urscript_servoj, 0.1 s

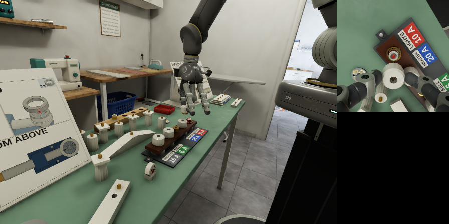R joints 34 26 -17 124 5 37 -162, 348 -329 118, 0 0 -100, -1 100 0, 34, tips 0 -29 175, 30 127 155, 0 29 177, -30 126 155. Torso joints 840. Base. Camera 637 325 340, -29 -89 -34, -96 28 7
servoj([0.5847, 0.4519, -0.3019, 2.1619, 0.0846, 0.6480, -2.8238])
rq_move(197)
set_thumb([0.000, -0.029, 0.175])
set_index([0.030, 0.127, 0.155])
set_middle([0.000, 0.029, 0.177])
set_ring([-0.030, 0.126, 0.155])
set_torso([0.840])
set_base([0.000, 0.000, 0.0000])

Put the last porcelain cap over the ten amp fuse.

servoj([0.6491, 0.4463, -0.2528, 2.1831, 0.0609, 0.6191, -2.8107])
rq_move(222)
set_thumb([0.000, -0.017, 0.172])
set_index([0.030, 0.128, 0.154])
set_middle([0.000, 0.014, 0.173])
set_ring([-0.030, 0.126, 0.156])
set_torso([0.839])
set_base([0.000, 0.000, 0.0003])
